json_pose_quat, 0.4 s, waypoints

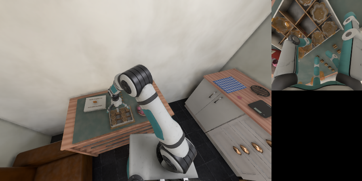R 470 347 96, -1 0 -100, 98 18 -1, 59, tips 0 -38 146, 101 -33 139, 22 30 147, -22 30 147, -100 -33 139. Base. Camera 18 187 899, 64 -2 -77, -3 -100 0
{"arm": {"position": [0.470, 0.347, 0.096], "rotation": [0.003, -0.641, -0.767, 0.001], "gripper": 0.059, "thumb": [0.000, -0.038, 0.146], "index": [0.101, -0.033, 0.139], "middle": [0.022, 0.030, 0.147], "ring": [-0.022, 0.030, 0.147], "little": [-0.100, -0.033, 0.139]}, "base": [0.000, 0.000, 0.000]}

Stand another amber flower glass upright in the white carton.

{"arm": {"position": [0.598, 0.273, 0.103], "rotation": [-0.002, -0.570, -0.821, 0.002], "gripper": 0.066, "thumb": [0.000, -0.041, 0.146], "index": [0.112, -0.037, 0.130], "middle": [0.024, 0.034, 0.147], "ring": [-0.024, 0.033, 0.147], "little": [-0.112, -0.037, 0.129]}}
